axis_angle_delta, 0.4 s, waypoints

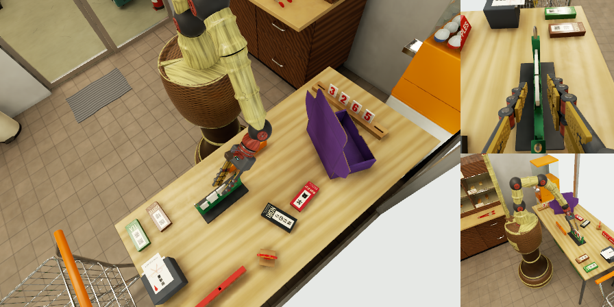R 356 -446 933, -29 -68 -67, -92 40 0, 34. Base. Camera 669 -669 1870, -33 34 -88, 87 48 -14

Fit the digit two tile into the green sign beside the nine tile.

position: -0.6 5.6 5.0; rotation: 0.34 -0.18 0.92 5.6
base: 0.0 0.0 0.0
